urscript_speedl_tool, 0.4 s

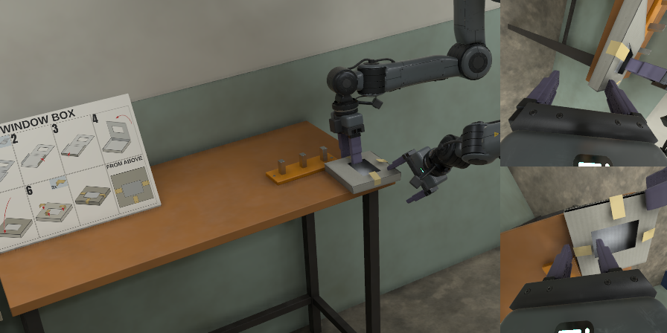R 192 879 1749, 6 99 -16, 37 -17 -91, 46. L 311 912 1642, -48 66 58, -42 -75 51, 87. Base. Camera 1709, -4 45 89, 100 9 0

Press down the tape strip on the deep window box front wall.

speedl(in_tool([0.002, 0.017, -0.048, 0.16, -0.02, 0.11]), a=5) # right
rq_move(121) # right
speedl(in_tool([0.000, 0.000, 0.000, 0.00, 0.00, 0.00]), a=5) # left
rq_move(22) # left
set_base([0.000, 0.000, 0.000])
